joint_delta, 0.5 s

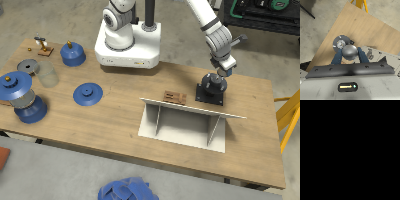R joints -52 23 103 35 48 91, 330 497 291, -22 41 -89, 88 47 0, 47. Torso joints 614. Base. Camera 988 190 989, -56 0 -83, -6 100 4

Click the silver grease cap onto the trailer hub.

R427526587582381452491 B500500500
